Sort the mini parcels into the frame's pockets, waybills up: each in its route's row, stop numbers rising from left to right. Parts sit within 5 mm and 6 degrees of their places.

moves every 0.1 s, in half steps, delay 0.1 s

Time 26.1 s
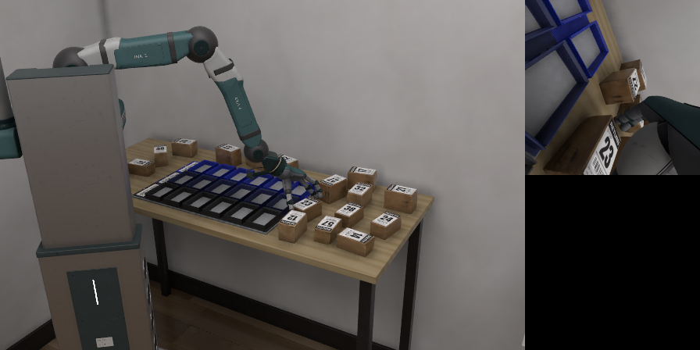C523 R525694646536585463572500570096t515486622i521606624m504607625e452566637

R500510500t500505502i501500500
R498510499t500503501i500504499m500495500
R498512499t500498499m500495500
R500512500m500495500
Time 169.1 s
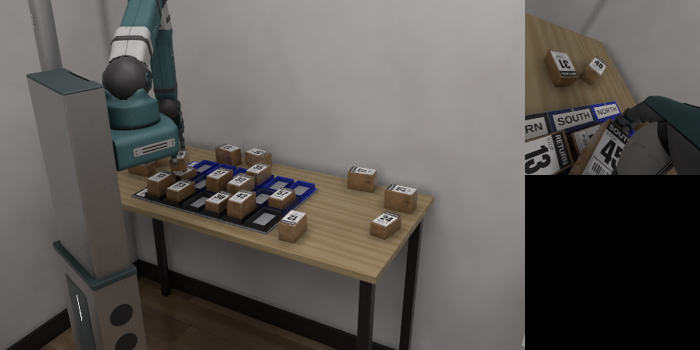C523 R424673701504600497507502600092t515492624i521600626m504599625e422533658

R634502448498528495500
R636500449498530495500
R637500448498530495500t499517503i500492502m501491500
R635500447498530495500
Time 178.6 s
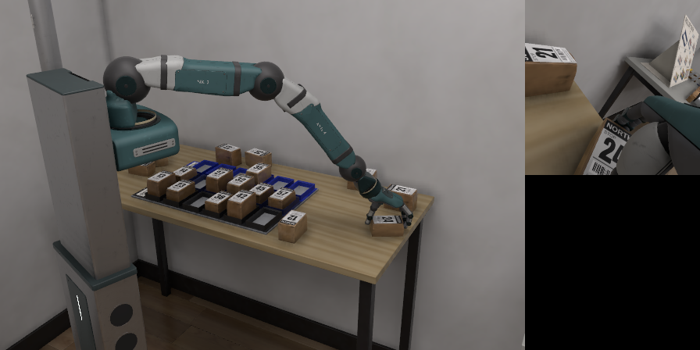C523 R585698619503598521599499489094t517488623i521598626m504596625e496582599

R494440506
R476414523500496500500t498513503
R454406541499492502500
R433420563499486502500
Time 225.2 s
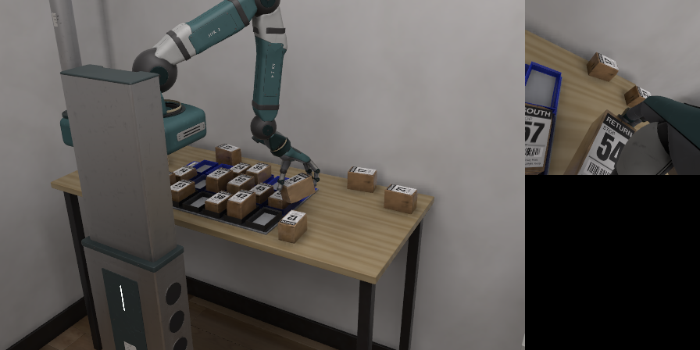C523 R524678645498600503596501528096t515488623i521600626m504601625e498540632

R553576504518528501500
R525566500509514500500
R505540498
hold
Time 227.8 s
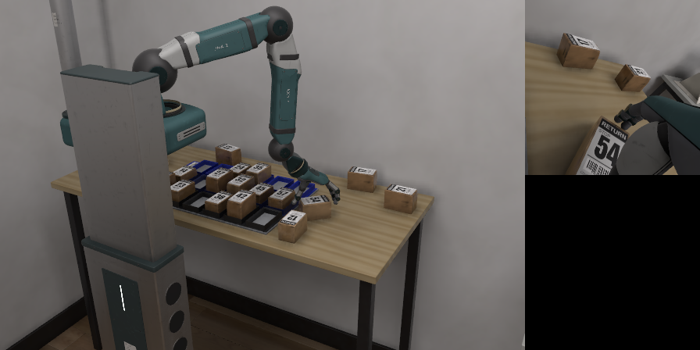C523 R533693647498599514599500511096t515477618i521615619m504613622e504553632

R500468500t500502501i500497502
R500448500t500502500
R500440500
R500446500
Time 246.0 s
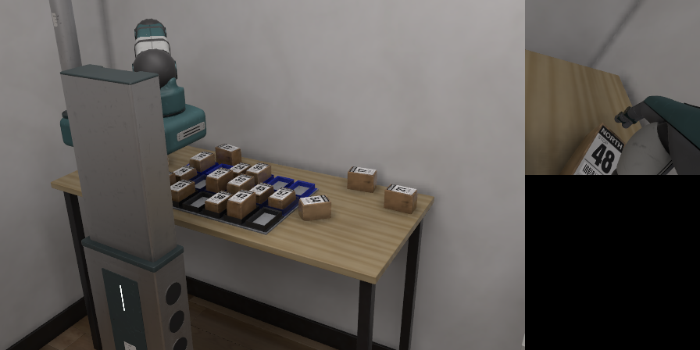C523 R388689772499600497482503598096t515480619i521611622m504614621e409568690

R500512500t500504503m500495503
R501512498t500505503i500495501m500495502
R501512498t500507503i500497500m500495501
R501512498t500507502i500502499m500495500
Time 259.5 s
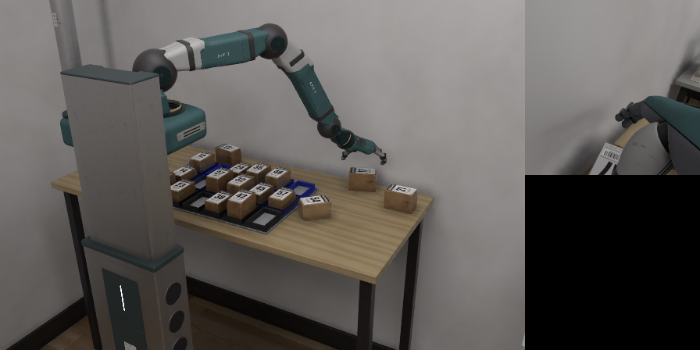C523 R579679698510581558598502481096t515480619i521613620m504614621e500567646

hold
R500500500500500500500
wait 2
R501512498503502499500
R502524497507506499500
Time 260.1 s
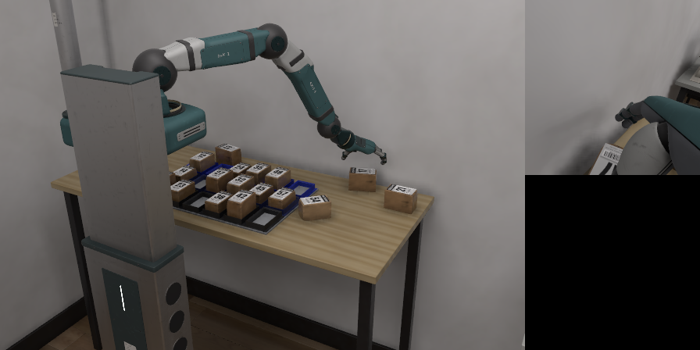C523 R580679698510581558598501481096t515480619i521613620m504614621e500567646

R502532497
R501530498503502499500
R499520497
hold
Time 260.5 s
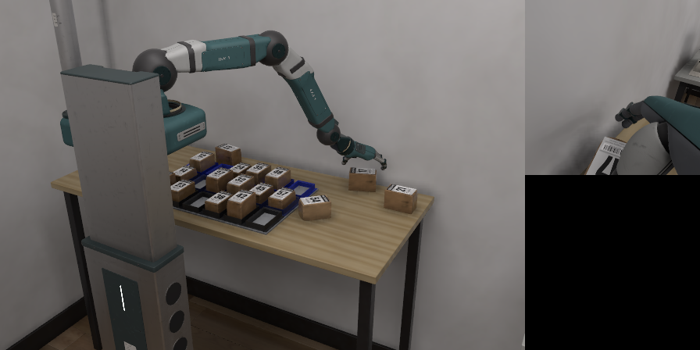C523 R580685698512579560598502479096t515480619i521613620m504614621e501573646

hold
R500500500
hold
R500504500
R500510500t500505503i500495503m500495503
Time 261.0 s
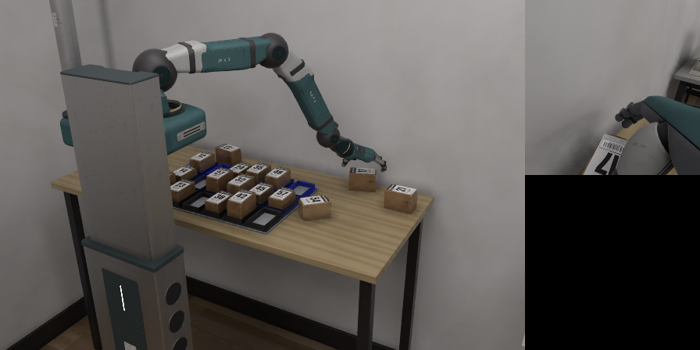C523 R580686697512579560598502479096t515480619i521613620m504614621e501573646

R500512500t500506503
R500512500t501507504i500494504m500495503
R500510500t500507503i500494503m500495502
R500512500t500506502i500494502m500495501
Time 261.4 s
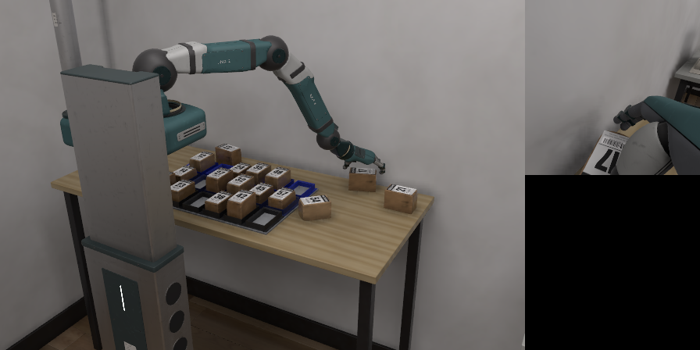C523 R580688697512579560598502479096t515486622i521608623m504608624e501576646

R500512500t500505502i500495502m500495501
R500514500i500496501m500494501
R500512500t500504500i500494500m500495500
R500512500t500501500i500498500m500496500
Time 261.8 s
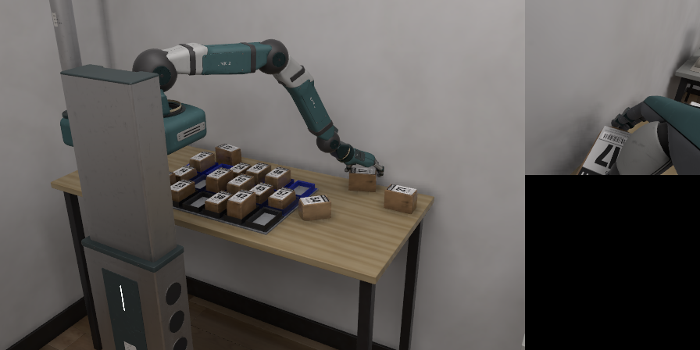C523 R580691698512579560598502479095t516491624i521601625m504601626e501578646

Rt499502501m500501500
Rt499508502i499496501m500499500
Rt499516503i499491502m500497500
Rt499520504i499489503m500495501
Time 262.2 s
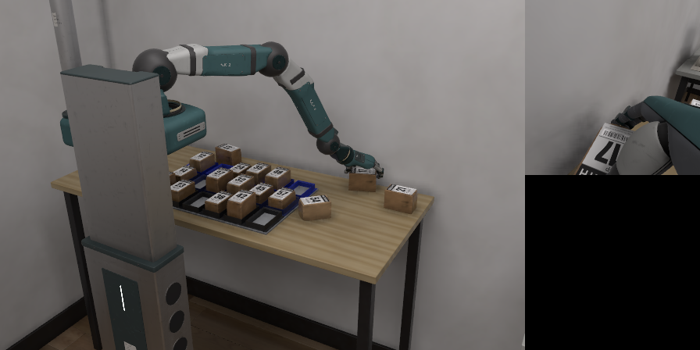C523 R580692698512579560598502479096t516490623i521601625m504601625e501579646

hold
Ri500488503
R503504499498498499500t500517503i500486503m500494500
R502508501486490501500
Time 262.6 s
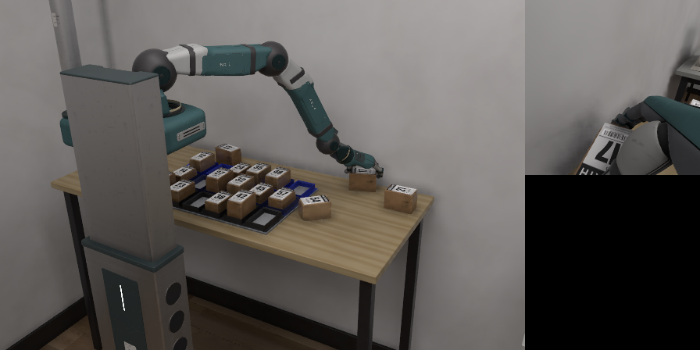C523 R580692698512579560598501479094t516492624i522602625m504601626e501579646

R503510504472478505500
R502508508462470506500
R501508510459464505500t497516502
R499508511458458502500
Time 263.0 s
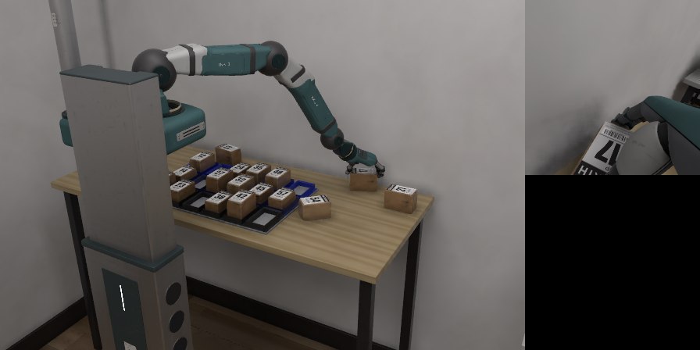C523 R580692697502589545600501494093t517493625i521602625m505600626e501579647

R496508511460456498500
R494508510464458498500
R494506510470462497500
R493502508480474498500
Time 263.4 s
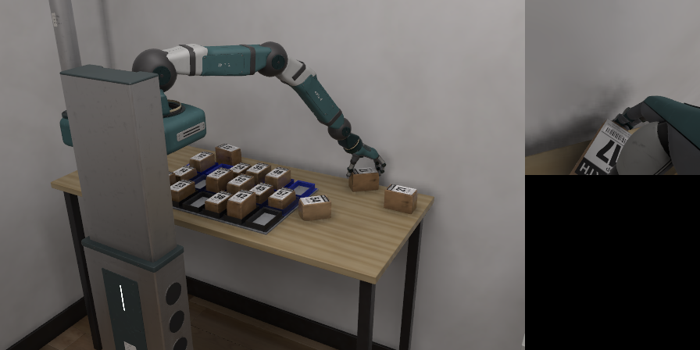C523 R581692698495598520598500522092t517494625i521602625m505600626e500580648

R493492505
R494468503495494502500
R491438504495494502500
R475406511487482502500
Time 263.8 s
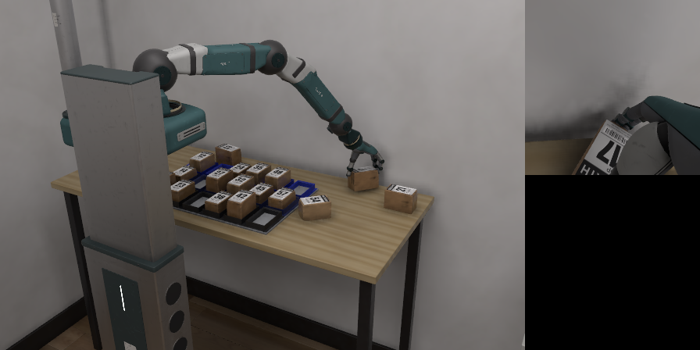C523 R580688698495599513595501531092t514494624i522601626m504600626e500573648

R451392519477466505500
R425406527464446507500
R405434534457432508500
R397464537456424510500
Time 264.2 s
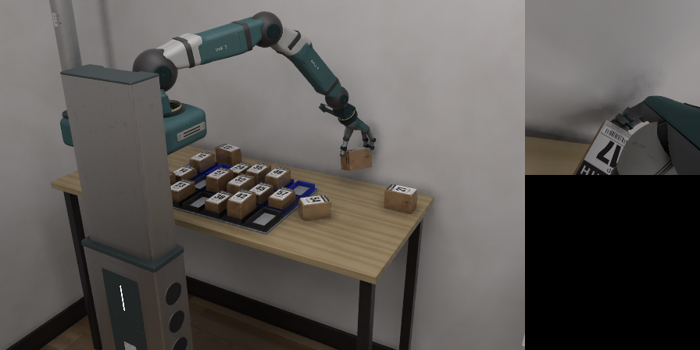C523 R568669701491599492583512555092t514493624i522601626m504600626e494554652

R397480537457422511500
R396492536462420511500t501516503
R396498536464418512500
R395500533465418513500
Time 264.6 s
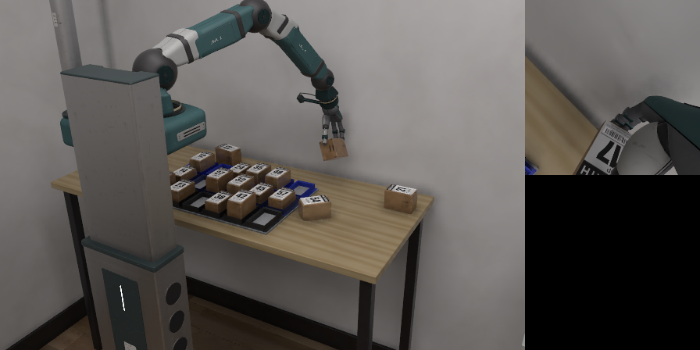C523 R547665707499592461541536584093t514493624i522601626m504600626e487549660

R397500532470418513500
R398502531472416514500
R397502530473416515500t502516503i499487502
R398502528474416518500
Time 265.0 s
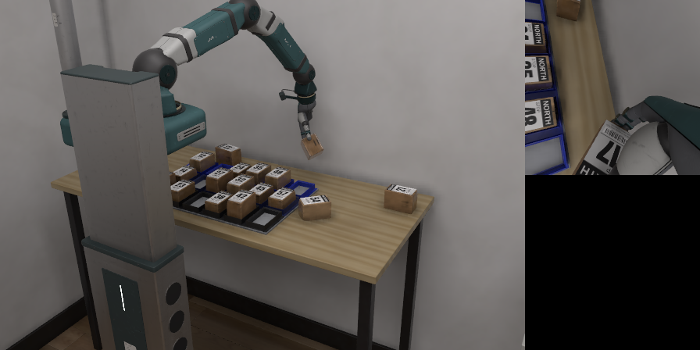C523 R527665712519583447487555582093t514493624i522601626m504600626e478549668

R399500526476416519500
R400500524478416520500
R400500524478416522500
R402500524480416523500
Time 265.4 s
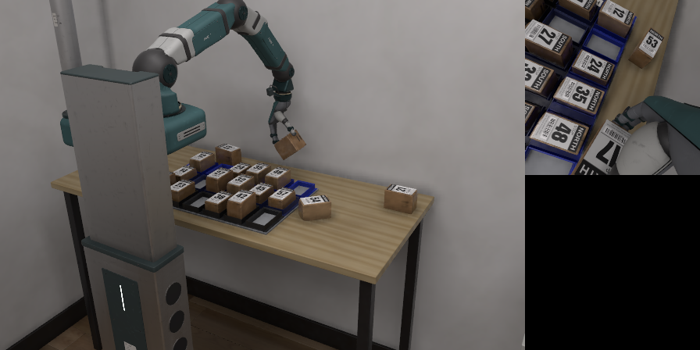C523 R508665718539578452438561549093t516492624i521600625m504600625e469550676

R403500522481416526500
R406500521480418528500
R406500521482420529500
R406500521481420531500
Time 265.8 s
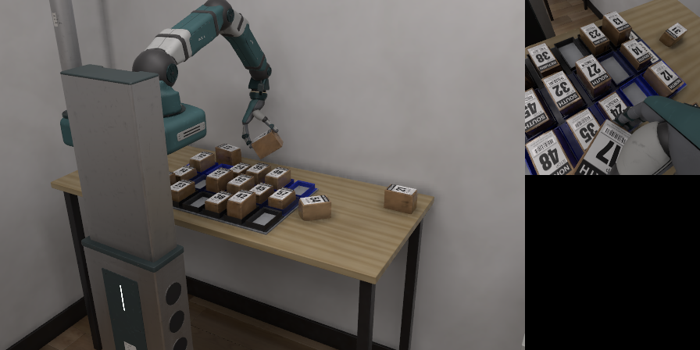C523 R488665723549581468414550496093t516492624i521600625m504600625e458554683

R408502522482422533500
R409510520480422537500
R410520523481424538500
R411542524480428539500
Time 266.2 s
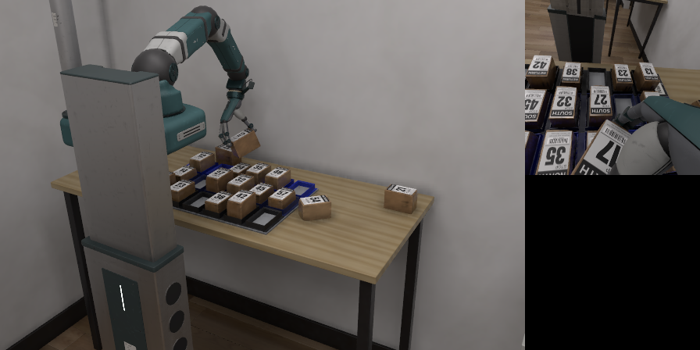C523 R468667728542589483422525442093t516492624i521600625m504600625e446563689

R419562522481436538500
R445572513487456527500
R473566508494478515500
R492540502
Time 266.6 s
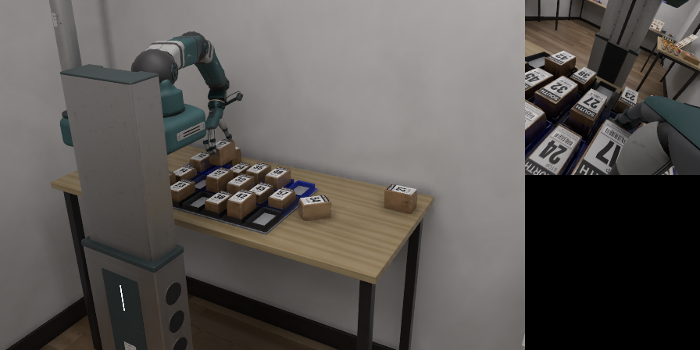C523 R453679732527595486448502415093t516492624i521600625m504600625e439585691

hold
R502500501
hold
hold
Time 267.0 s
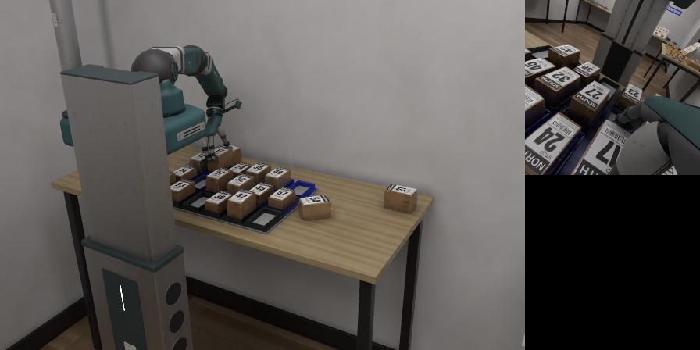C523 R453683732526596486449501414093t516492624i521600625m504600625e439588691

hold
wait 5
R496504503498500499500
R494510506
R494518506499502497500
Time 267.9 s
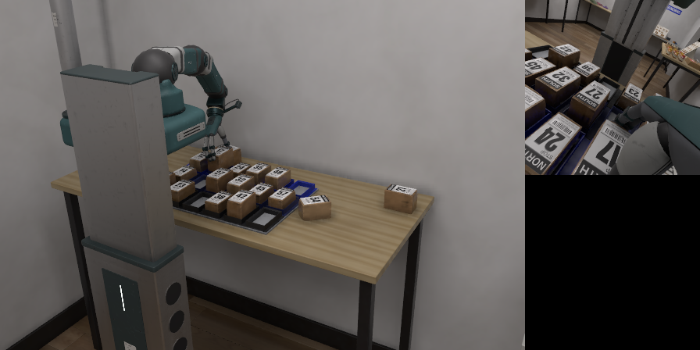C523 R452683733526595485449501414093t516492624i521600625m504600625e438591690

R497524501
R499528497
R501528498t500512502i500491502m500496500
R500518500t500504501i500497501m500499500
